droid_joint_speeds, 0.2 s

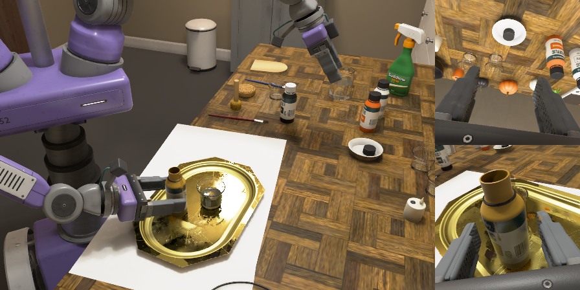R joints 15 89 31 83 49 31 31, 454 189 797, -1 97 -26, 100 1 0, 68. L joints 33 22 -22 97 -8 14 3, 380 638 967, 35 42 -84, -77 64 0, 64. Torso joints 218. Camera 1072 19 1361, -75 33 -57, 41 91 0

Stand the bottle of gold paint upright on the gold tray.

[0.26, -0.40, -0.05, 0.40, -0.03, 0.10, 0.02, 0.28, 0.01, 0.00, 0.01, 0.00, 0.00, 0.00, -0.01, 0.32, 0.000]
